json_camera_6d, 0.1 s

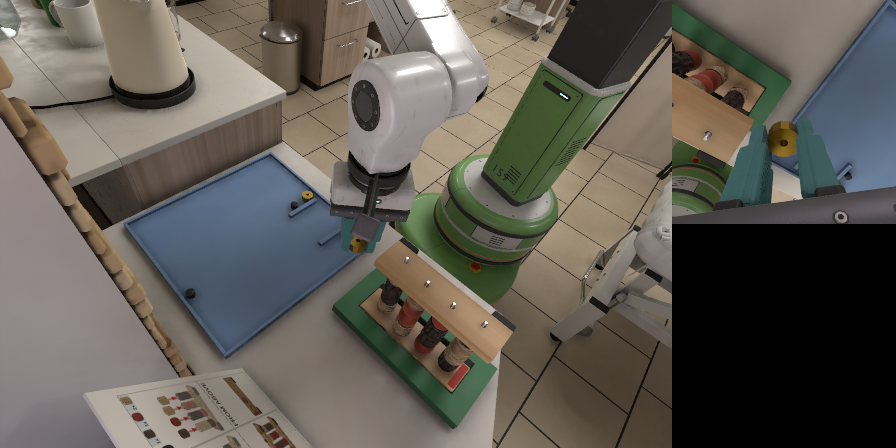R 31 22 523, -11 63 77, -99 -8 -8, 24. Base. Camera 1366, 11 -63 -77
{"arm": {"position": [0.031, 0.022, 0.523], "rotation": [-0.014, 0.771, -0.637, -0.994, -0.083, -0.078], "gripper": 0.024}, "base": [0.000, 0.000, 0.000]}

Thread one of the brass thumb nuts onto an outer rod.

{"arm": {"position": [0.081, 0.041, 0.506], "rotation": [0.131, 0.776, -0.617, -0.985, 0.034, -0.166], "gripper": 0.012}, "base": [0.000, 0.000, 0.000]}
